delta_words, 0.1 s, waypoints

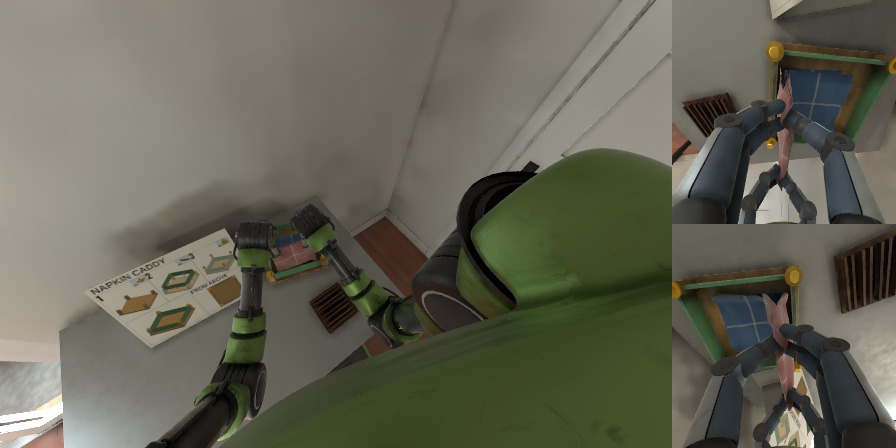R -108 725 391, -4 100 -4, 32 -2 -95, 0, tips 0 -9 145, 12 4 146, -12 3 148. L -218 726 353, 6 100 -1, -32 3 95, 0, tips 0 8 145, 12 -7 146, -12 -5 147. Base. Camera 1726, 0 84 54, 100 0 0

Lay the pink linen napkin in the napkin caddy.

R left 12 down 50 away 37 tipaway 0t500515493i500489495m500484492 L left 13 down 50 away 37 tipaway 0t500483492i500512494m500514493 B500500500
